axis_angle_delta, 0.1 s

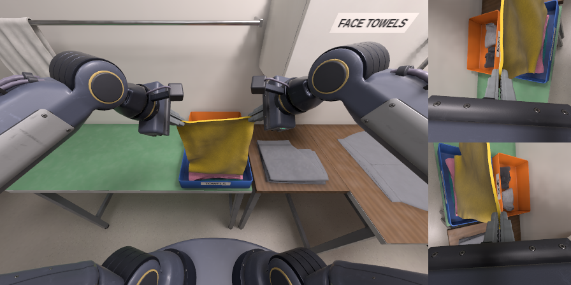R 394 -112 383, 58 32 -75, 79 0 61, 3. L 387 101 374, 58 -33 -75, -79 0 -61, 3. Base. Head 0 45. Camera 52 0 623, 71 0 -71, 0 -100 0

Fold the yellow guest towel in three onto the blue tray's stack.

right position: -0.1 0.0 -0.3; gripper: 0.0
left position: -0.2 0.0 -0.4; rotation: -0.39 -0.87 0.29 0.1; gripper: 0.0
